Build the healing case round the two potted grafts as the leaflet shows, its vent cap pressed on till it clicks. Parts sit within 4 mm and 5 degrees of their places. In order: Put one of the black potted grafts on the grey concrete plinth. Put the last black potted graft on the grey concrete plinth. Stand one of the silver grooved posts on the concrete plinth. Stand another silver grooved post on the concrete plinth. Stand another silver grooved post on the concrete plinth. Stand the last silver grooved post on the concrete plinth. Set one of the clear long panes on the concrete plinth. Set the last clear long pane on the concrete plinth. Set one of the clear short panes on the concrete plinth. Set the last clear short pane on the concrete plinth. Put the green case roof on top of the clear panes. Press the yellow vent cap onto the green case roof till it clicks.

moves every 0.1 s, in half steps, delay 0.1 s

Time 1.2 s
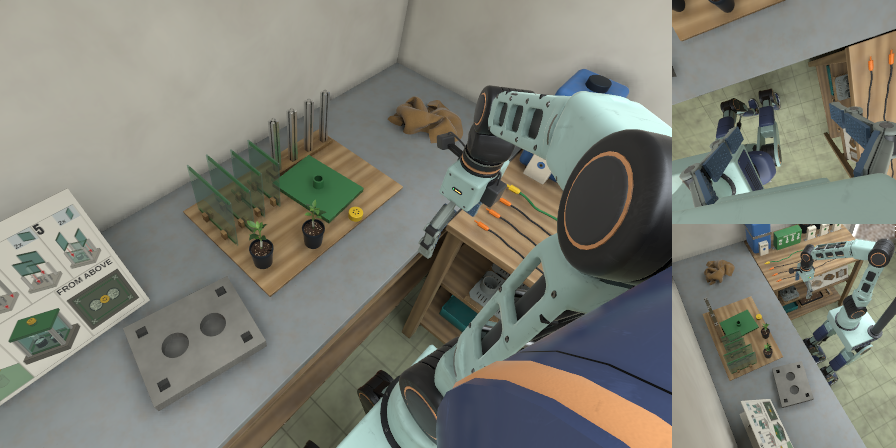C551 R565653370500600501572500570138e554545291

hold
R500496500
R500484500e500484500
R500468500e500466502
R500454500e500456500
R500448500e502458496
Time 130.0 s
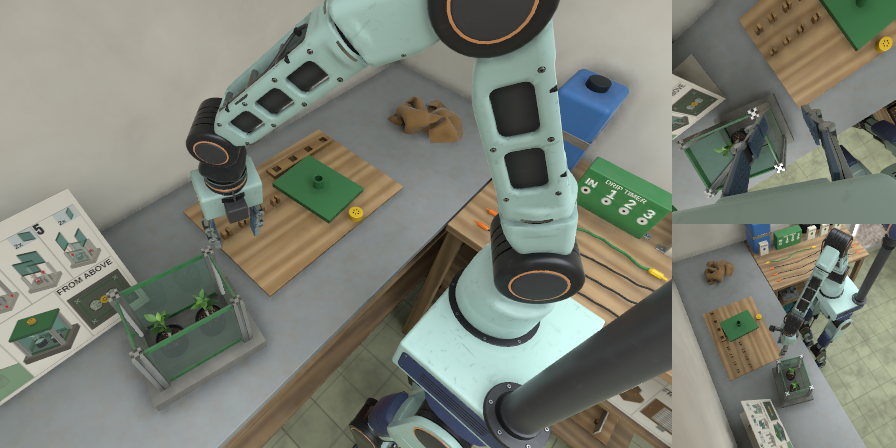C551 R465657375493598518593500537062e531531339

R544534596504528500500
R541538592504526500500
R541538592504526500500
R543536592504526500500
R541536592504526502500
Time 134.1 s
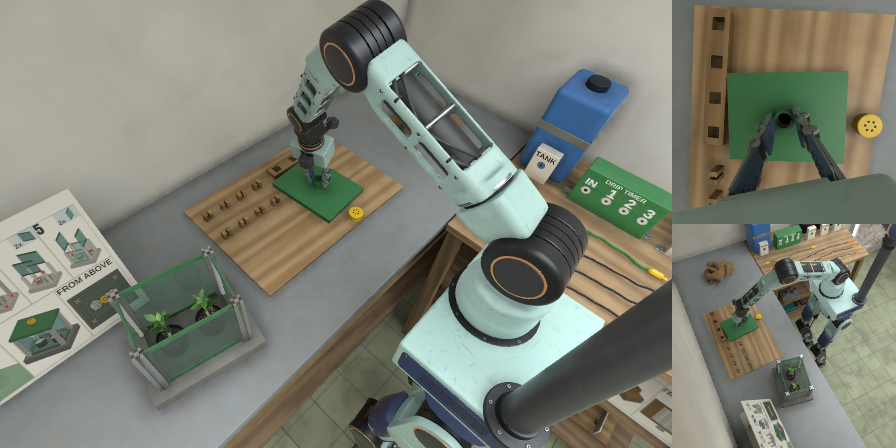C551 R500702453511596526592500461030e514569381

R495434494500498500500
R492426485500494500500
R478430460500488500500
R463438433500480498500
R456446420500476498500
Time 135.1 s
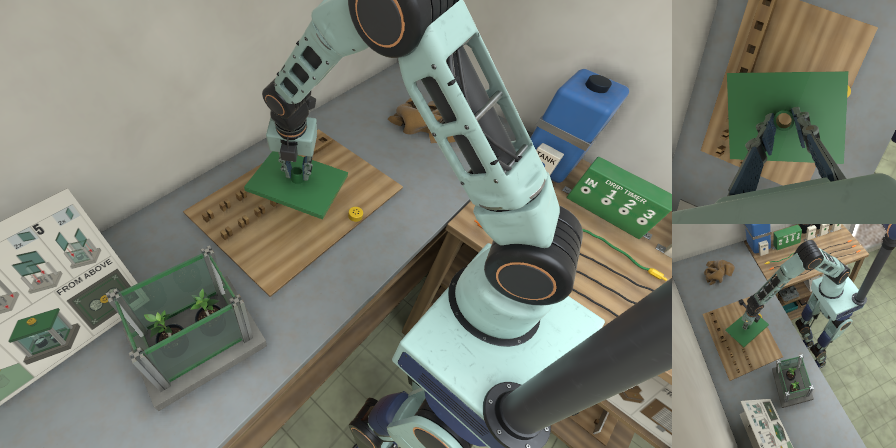C551 R483670423501596529600501494030e523541355

R456444420498476498500
R456444420498476500500
R456446420498474500500
R456446418500474500500
R454450418500474500500
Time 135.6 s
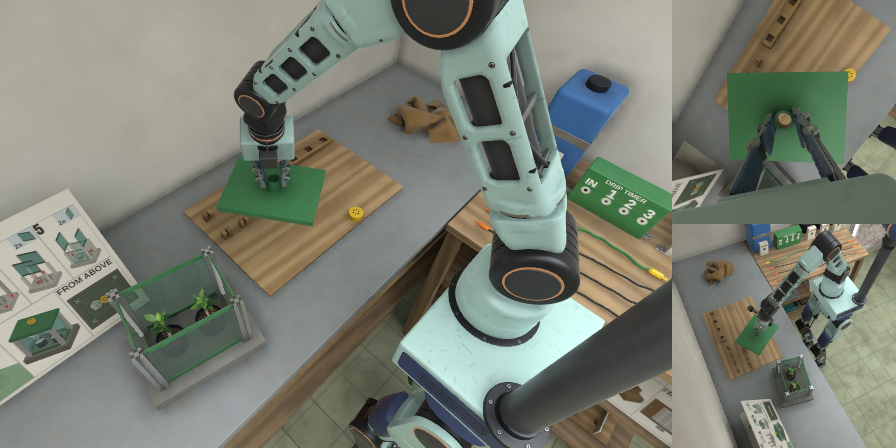C551 R471655401494596528598500518030e531532343

R454456418500474500500
R451468414498472498500
R449480409498472500500
R447490409500470500500
R449496409500470500500
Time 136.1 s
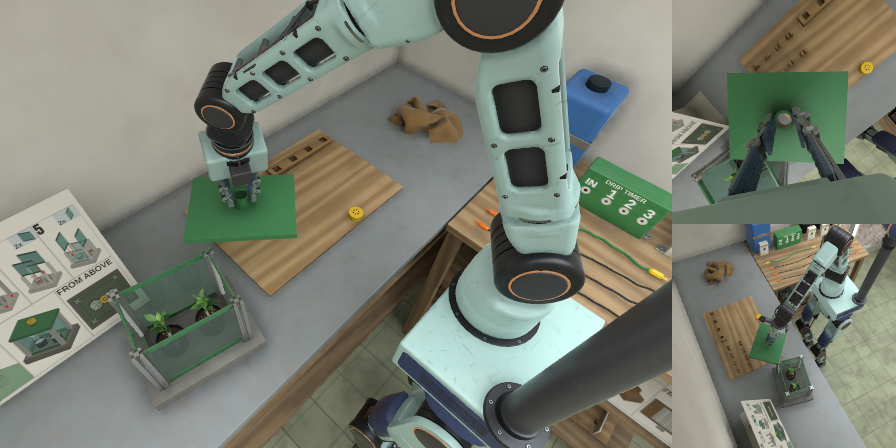C551 R458647377488596526590500543030e534529335

R449500407498470500500
R449500407498470500500
R451498406500472500500
R451500406500470500500
R449502411498470502500
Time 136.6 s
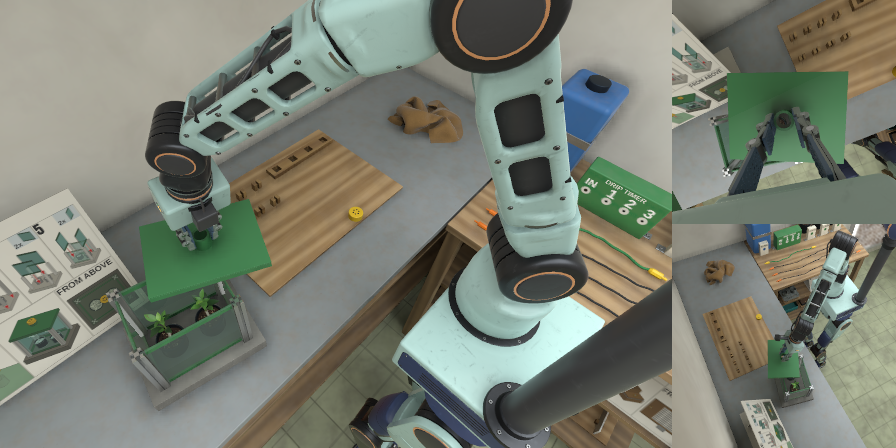C551 R445647353483596522577499564030e529531329

R454508418498474502500
R470522445498482500500
R485532471
R495522492
hold
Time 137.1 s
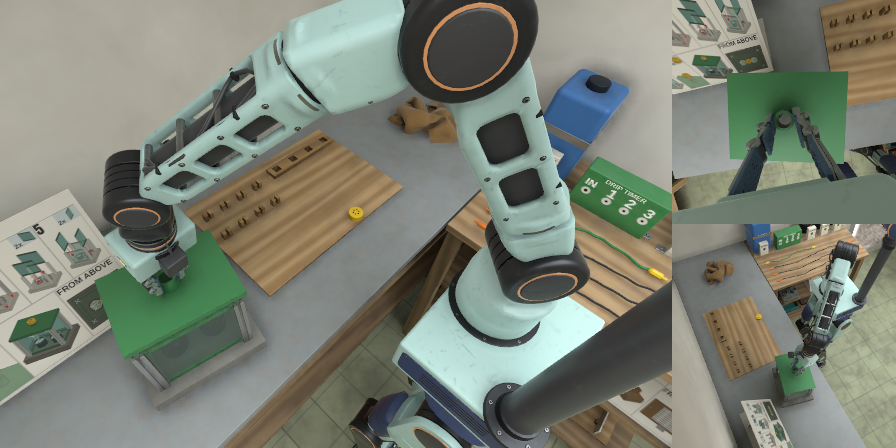C551 R437652338479596518565500576030e523535327

hold
R500498500500498500500
hold
hold
hold
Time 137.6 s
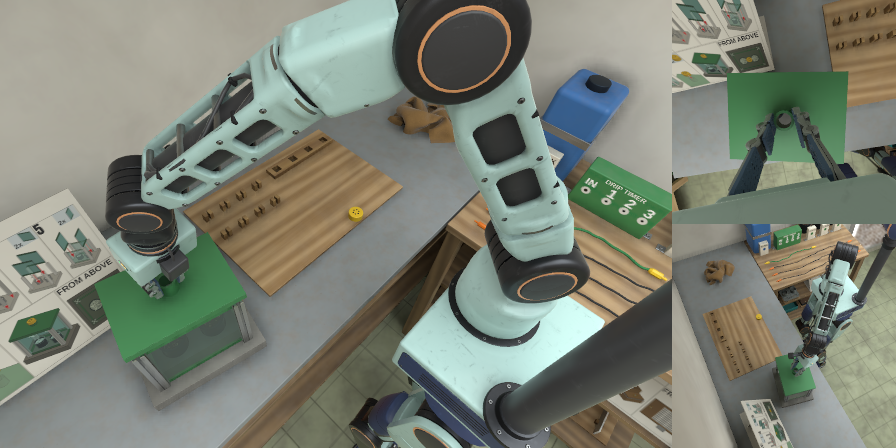C551 R437652338479596517564500577030e524535327

R500506500
R500512500
R500514500
R500510498
R502510498
R502512500
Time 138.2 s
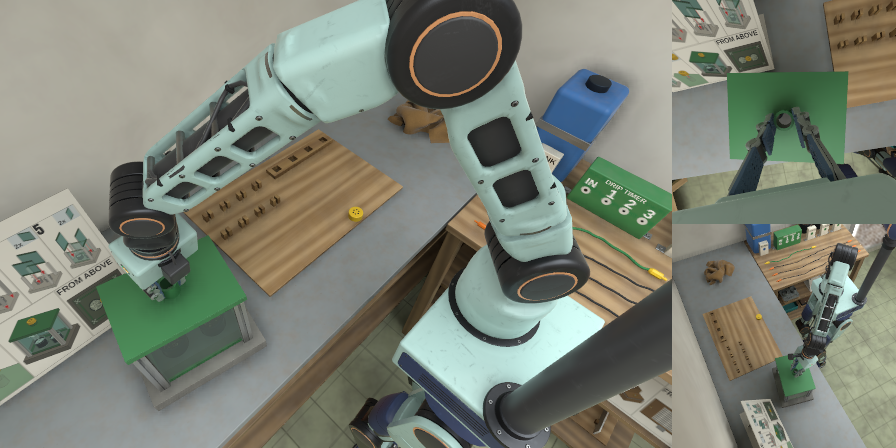C551 R437655338479596517564500577030e522536326

R500514502
R500514500
R500514500
R502512500
R502508500
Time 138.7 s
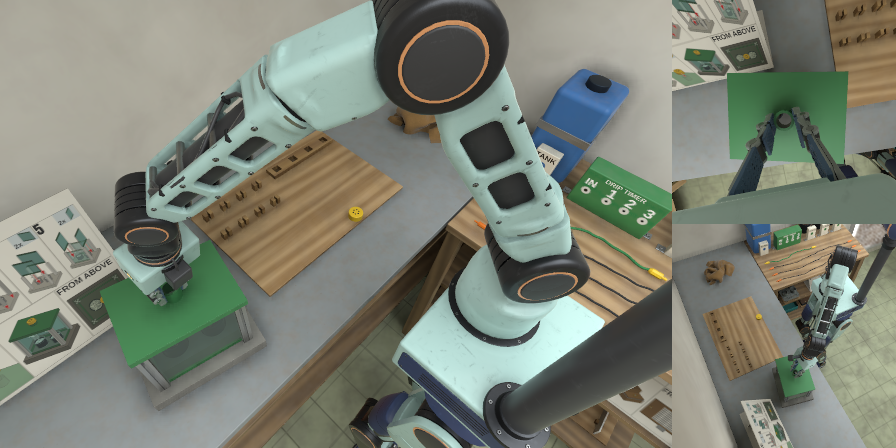C551 R437659338479596517564500577030e520537326

hold
hold
hold
R500502500500502500522
hold
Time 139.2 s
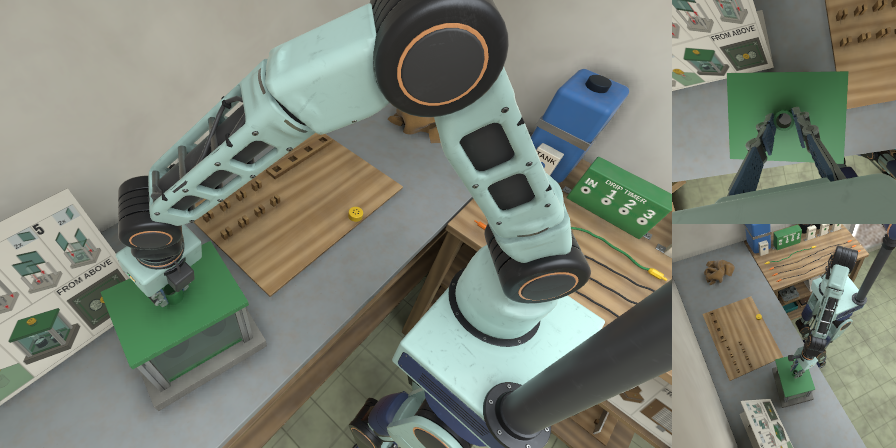C551 R437659338478596518564500577030e520537326

hold
hold
hold
hold
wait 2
R500476500
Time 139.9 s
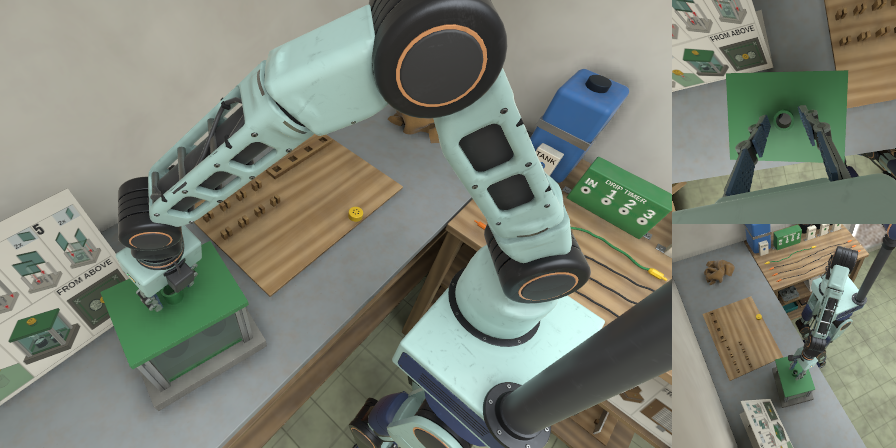C551 R437659338479596518565500576052e520537326

R502450504
R514436517
R531440533498500498500
R551464551496502496500
R569488570495502494506
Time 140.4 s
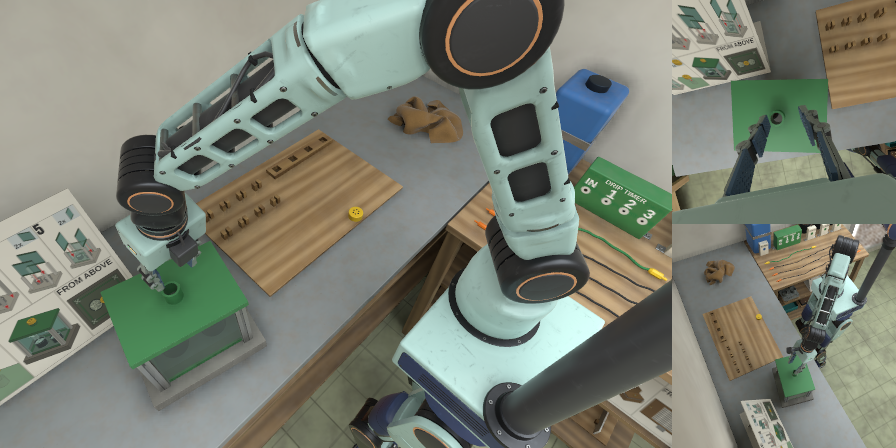C551 R443646345479596517565501576052e531530330

R574512575495502492500
R574524575495504494511
R571530571495504494500
R574530573495502494503
R572534573495502494500
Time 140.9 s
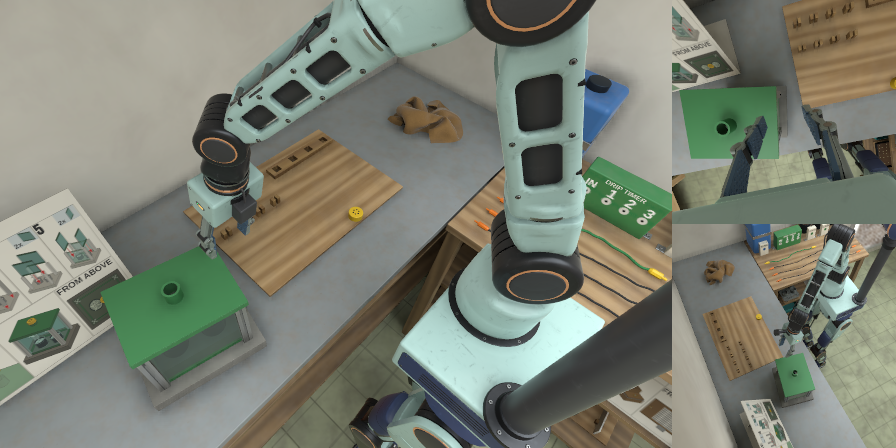C551 R465653367485598512567501574067e539527338

R569538572495502494500
R569540570497502494500
R569542570497502494500
R567544568495504494500
R567546568495504494500
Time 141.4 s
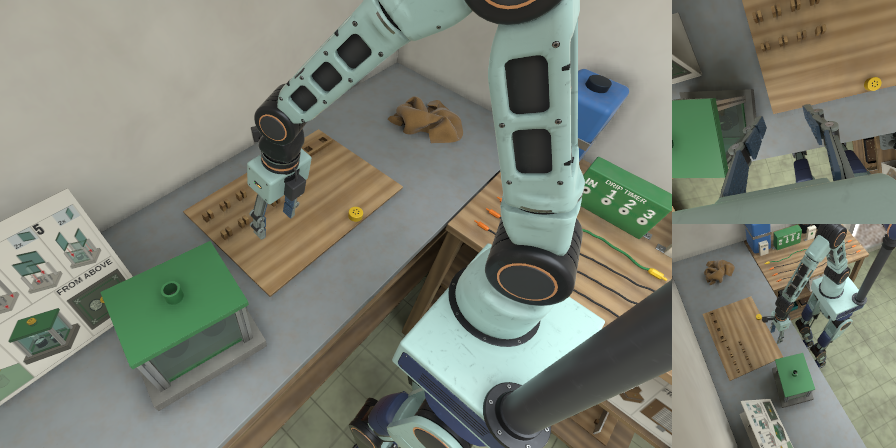C551 R484665386490599508569501573067e540529348

R569546570497502494500
R565544568498502496500
R567546566496502496500
R567546568495502494500
R567544568497502494500
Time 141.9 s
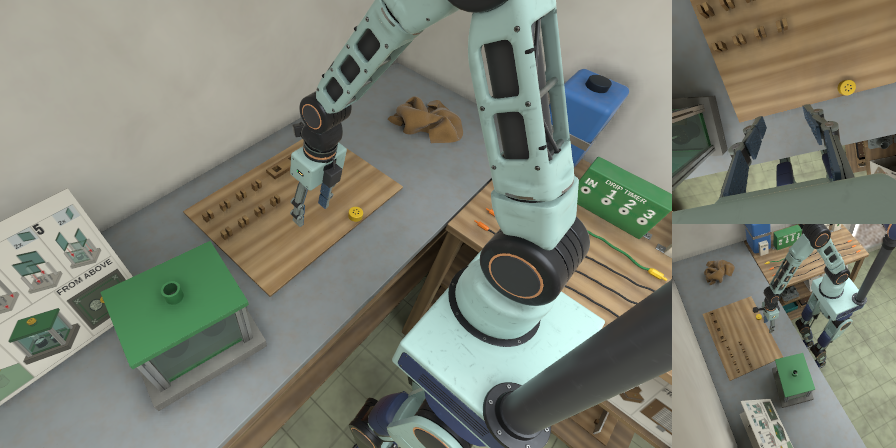C551 R502677405494600504570501571067e540534364

R567544568498502496500
R567546570498502496500
R565546570497502494500
R565546568497504494500
R562542562498504496500
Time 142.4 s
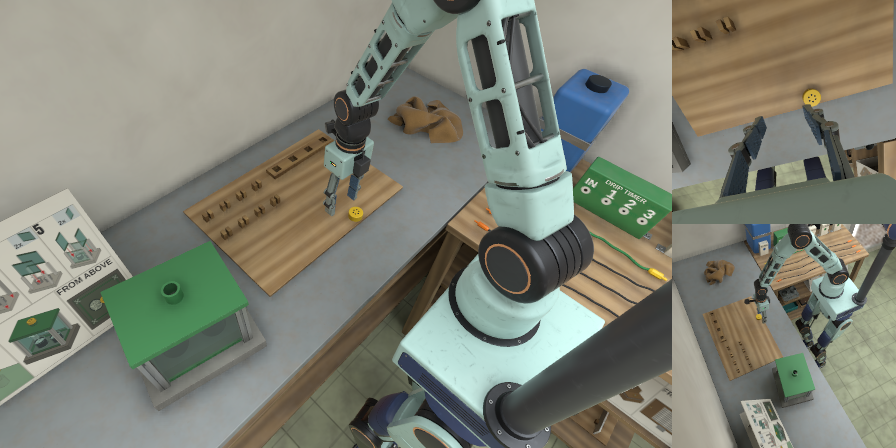C551 R518689422498600501571500570067e544544382

R551534551498502496500
R536522535
R516510517
R505502506
hold
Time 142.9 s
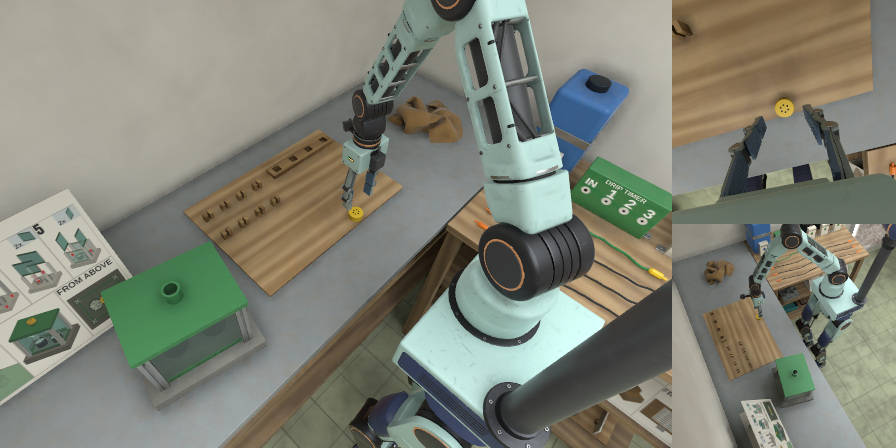C551 R526694430500600500572500569067e547549389

hold
hold
R500520500
R500542500
R502558500
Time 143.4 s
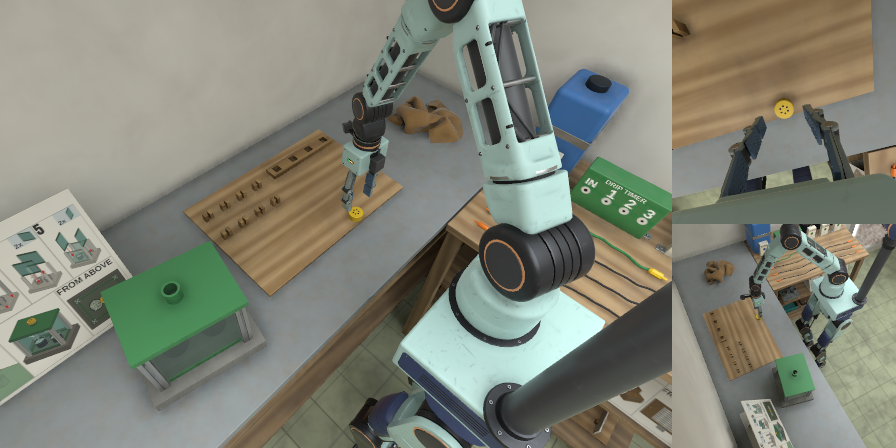C551 R526698430500600500572500569067e545552391

R500558500
R500548500
R500534500
R500516500
hold
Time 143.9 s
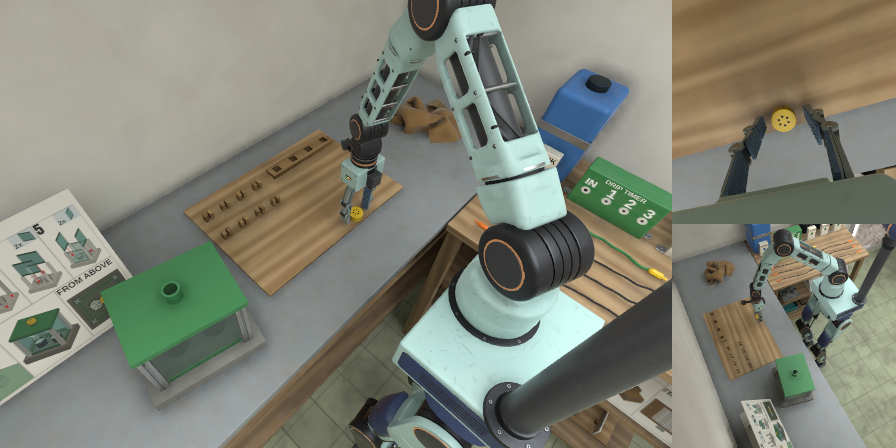C551 R527709430500600500572500569067e543560397

R500500500
R500500498500502500460
R500500498500502500460
R500500500500500500460
R500500500500500500466
R500500500
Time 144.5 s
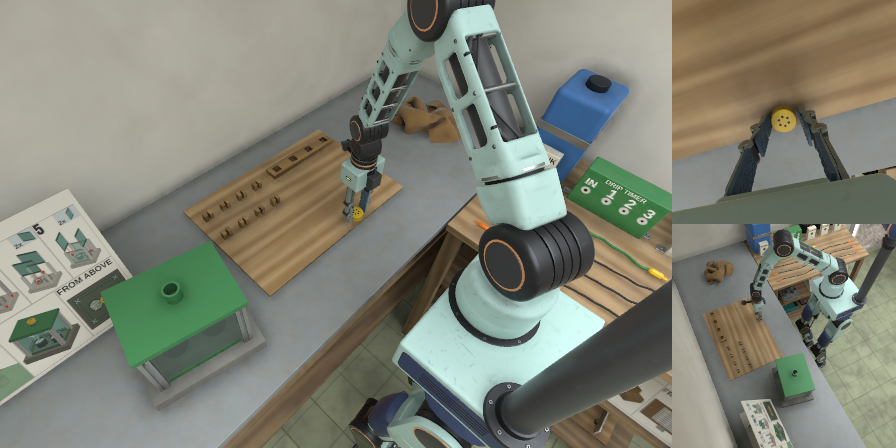C551 R527709430500600500572500569040e543560397

hold
hold
hold
hold
hold
R500478500
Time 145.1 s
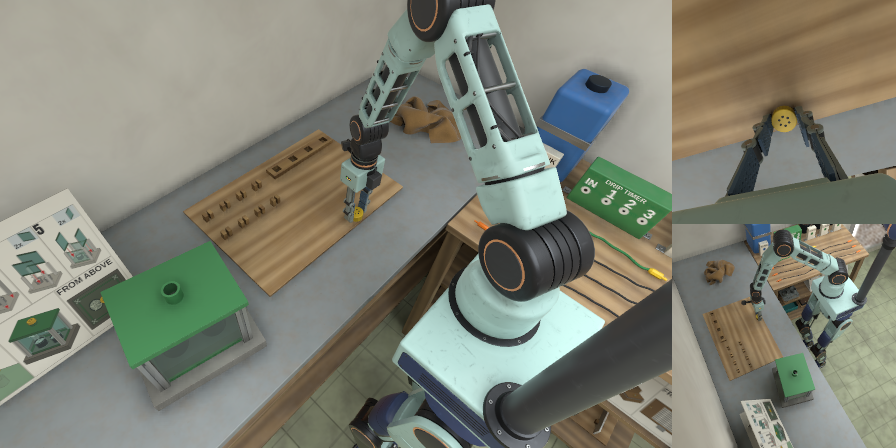C551 R527709430500600500573500569040e543560397

R496456496
R480444480500498500500
R462444462500496500500
R446446445500494498500
R437448436498492498500
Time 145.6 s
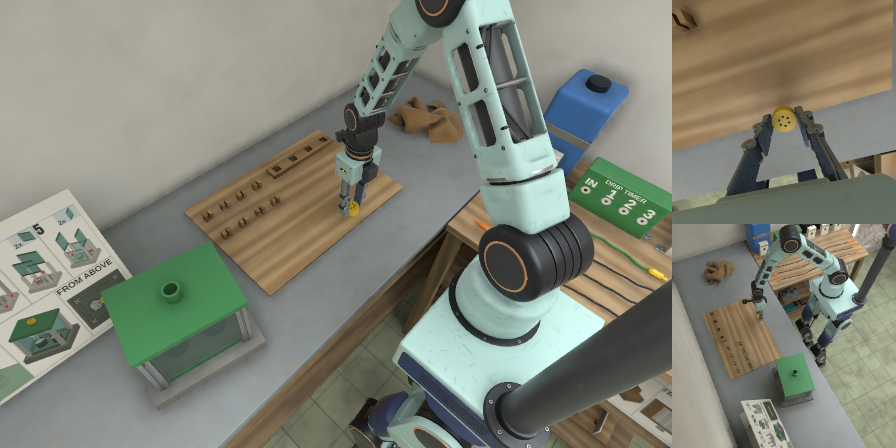C551 R519696423500600501571499571040e541549386

R431448432498492500500
R431446430498492500500
R433448430500492500500
R431448432500492500500
R433448432498492500500
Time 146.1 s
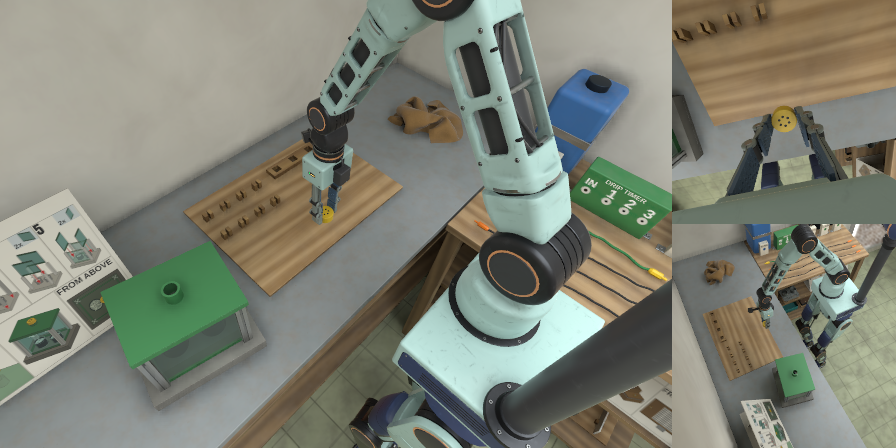C551 R501681404500600501565499576040e535538368

R433448432498492500500
R431448432498492500500
R431448430500492500500
R431450432500494500500
R431448432498494500500
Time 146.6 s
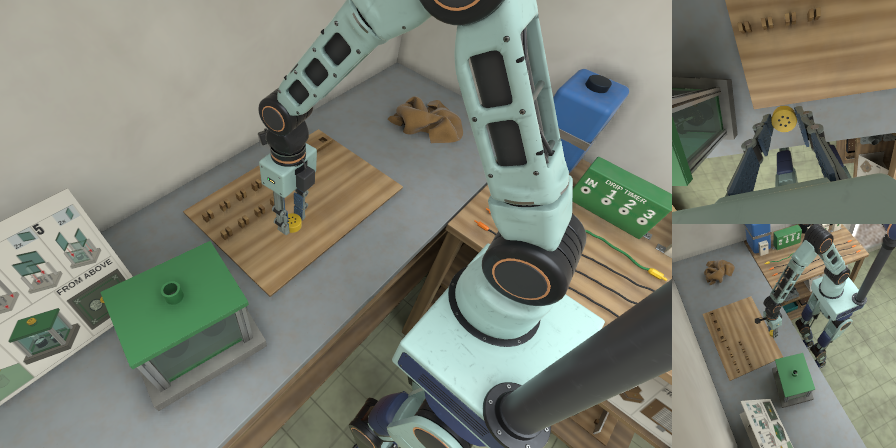C551 R482667385500600501560499580040e534533354

R431450432498492500500
R431450432500492500500
R431452430500492500500
R429456429498492500500
R429462429498492500500
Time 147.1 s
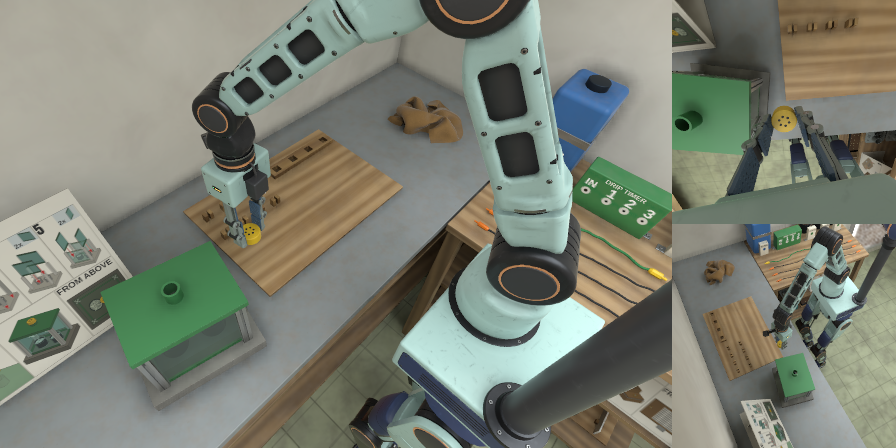C551 R463653366500600500554500584040e531532345

R426464427500492500500
R426468425500492500500
R422472423500492502500
R424482427500492502500
R429494431498492502500
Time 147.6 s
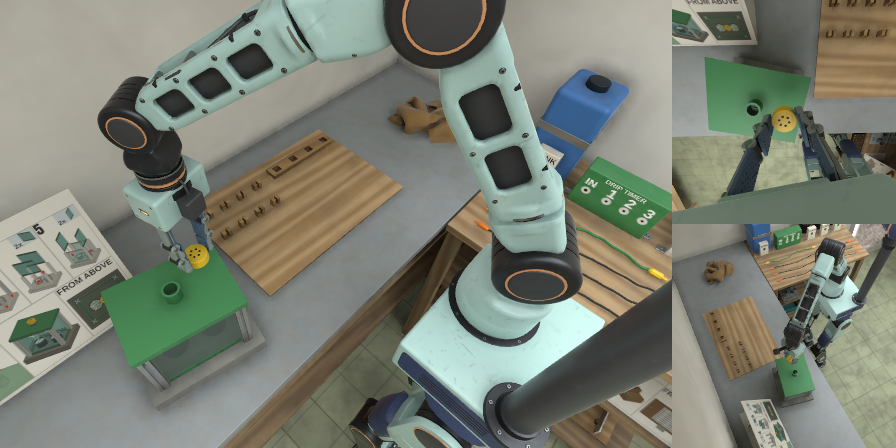C551 R441645343500600500547499588040e522537339

R451516451498494500500
R476530476
R493524493500498502500
hold
hold
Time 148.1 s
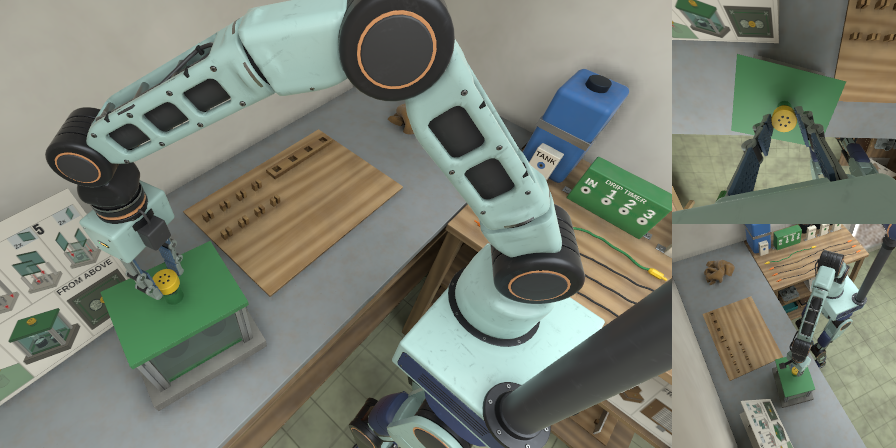C551 R436650338500600500544500590040e515542337

hold
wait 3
R500506502
R500514502
R500518502
R500516500
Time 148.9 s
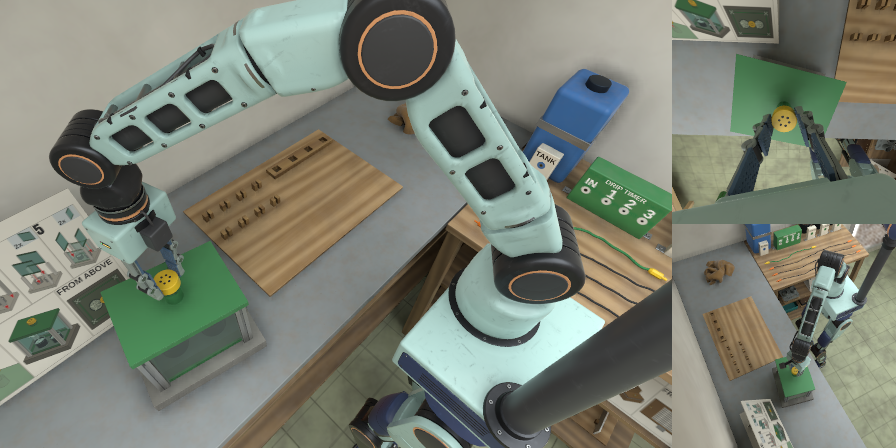C551 R436652339500600500544500590040e515542337

R500516500
R500518500
R500522500
R500526500
R500524500
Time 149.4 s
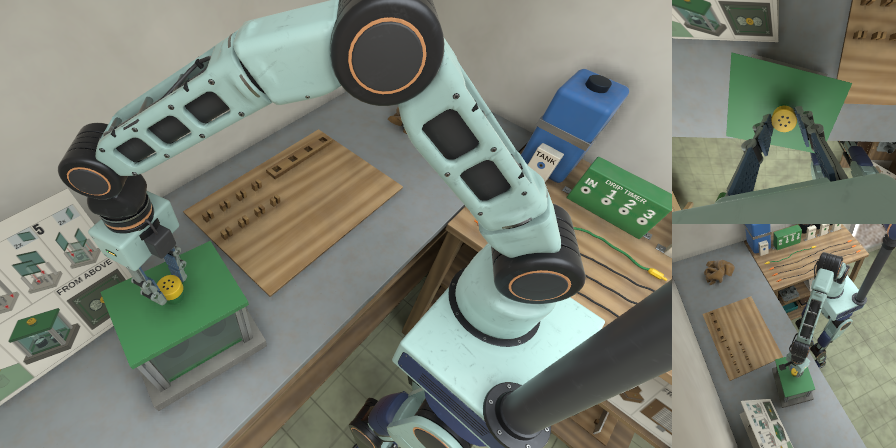C551 R436657339500600500544500590040e513544337

R500524500
R500524500
hold
hold
R500514500
R500506500
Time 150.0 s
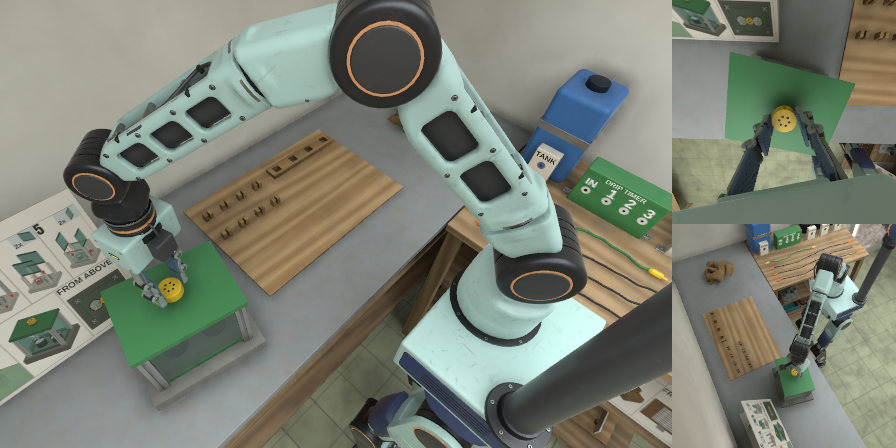C551 R436657339499600500544500590040e513544337

R500496500
R500488500
R500488500
hold
hold
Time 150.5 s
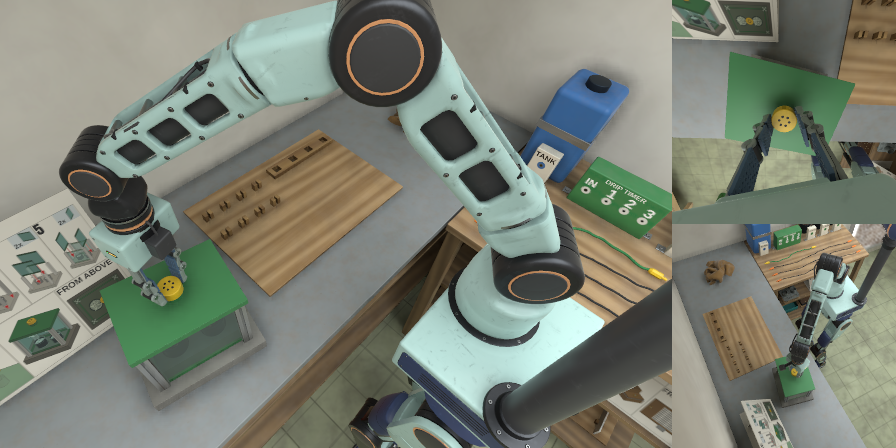C551 R436656339500600500544500590040e513544337

hold
R500498500
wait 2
R500504500
R500508500
R500508500
R500506500
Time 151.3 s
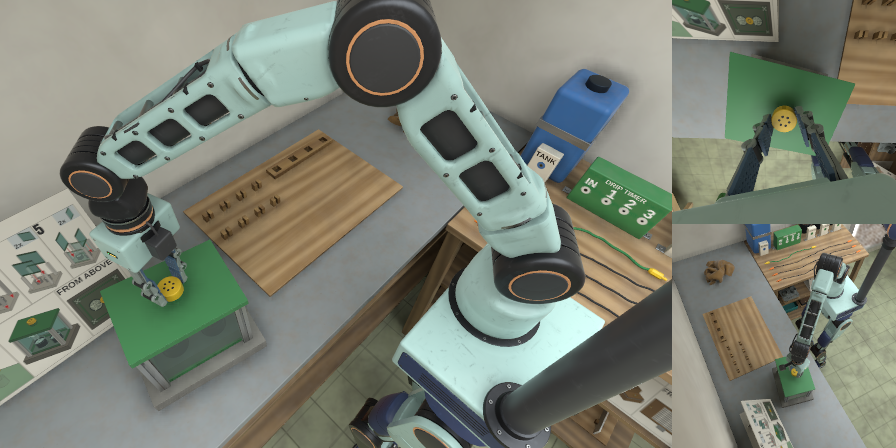C551 R436657339500600500544500590040e513544337

hold
hold
hold
hold
R500502500500500500518
hold
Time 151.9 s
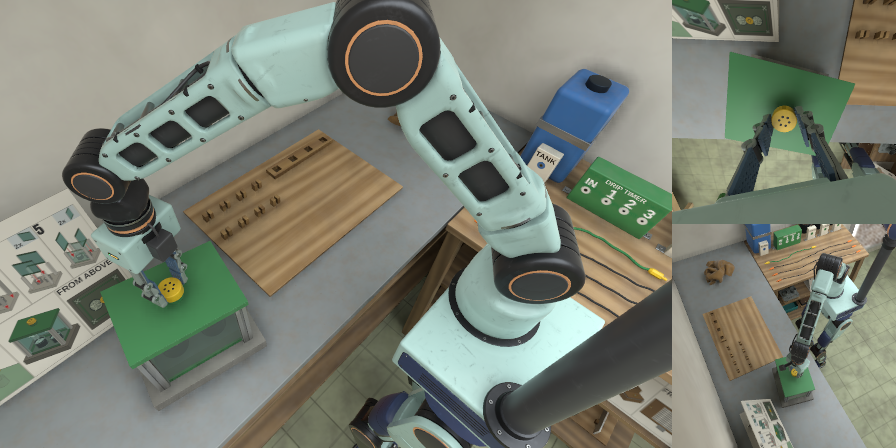C551 R436657339500600500544500590040e513544337

hold
hold
hold
hold
R500476500
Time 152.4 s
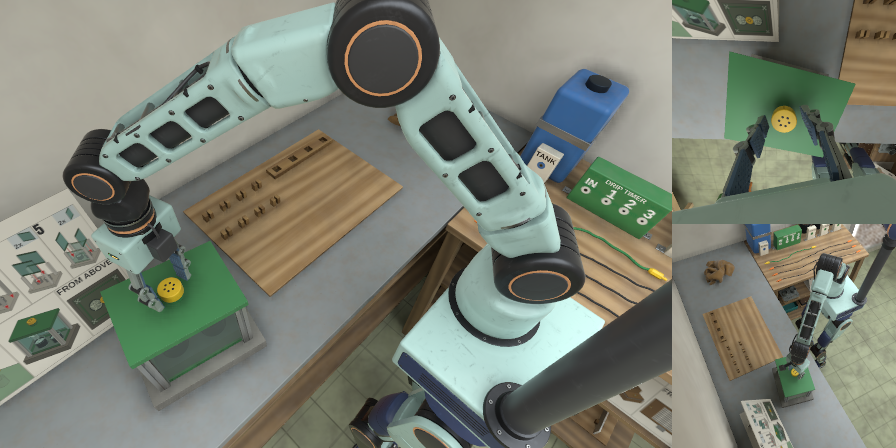C551 R436657339500600500544500590058e513544337

R504450496
R520432482
R540432462
R557444446
R564464439
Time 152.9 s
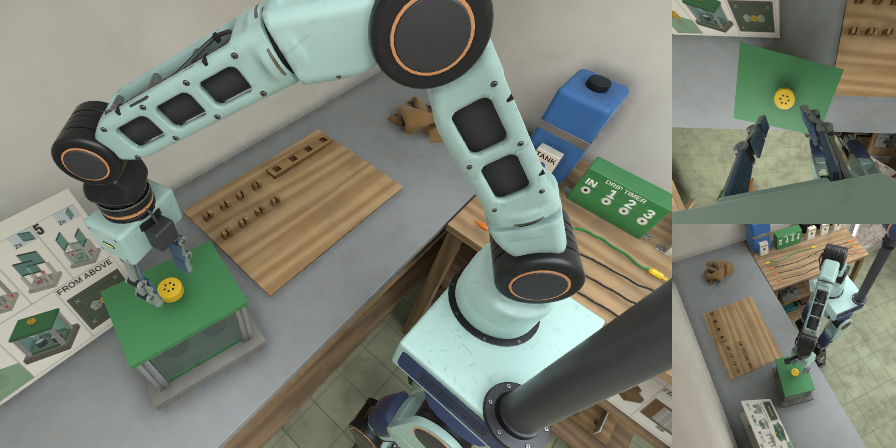C551 R444642331499600500544501590058e524535334

R555478448
R537486464
R518494482
hold
R500502500500500498500
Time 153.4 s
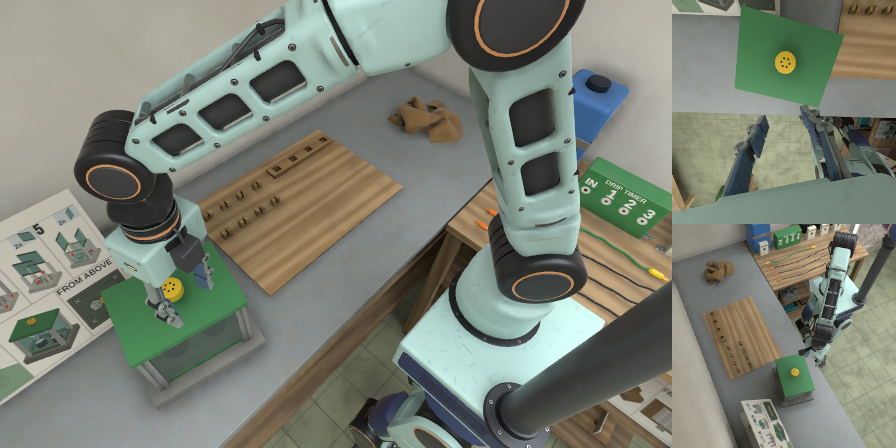C551 R453639323499600500545500590058e532530331

hold
hold
hold
hold
hold
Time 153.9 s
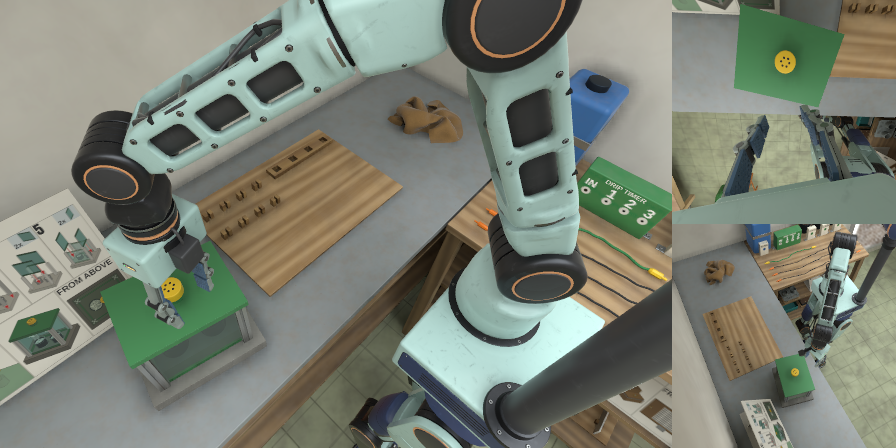C551 R453639323500600500545500590058e531530331

hold
hold
hold
hold
hold
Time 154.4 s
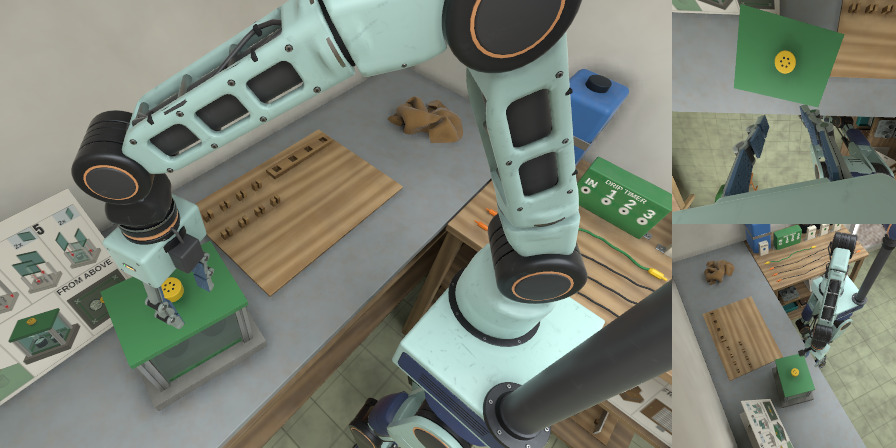C551 R453639323500600500545500590058e531530331

done
